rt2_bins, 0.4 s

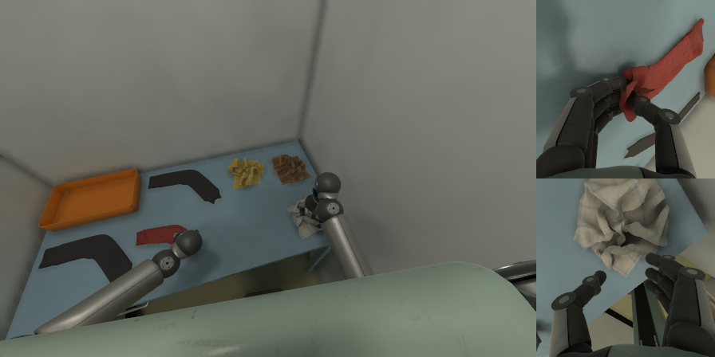R 423 -234 905, 1 1 -100, -57 -82 -1, 57, tips 0 -38 145, 23 37 147, 0 37 147, -23 37 147. L 422 287 830, 33 38 -86, 58 63 51, 4, tips 0 9 143, 23 -8 145, 0 -12 146, -23 -7 145. Base. Head -9 54. Camera 125 -10 1625, 57 -9 -81, -15 -99 0

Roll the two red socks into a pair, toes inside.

0 128 128 128 128 128 128 139 128 128 128 128 128 128 128 128 128 128 128 128 130 133 140 98 154 138 255 128 128 128 128 129 127 128 129 128 128 129 127 128 128 128 128 128
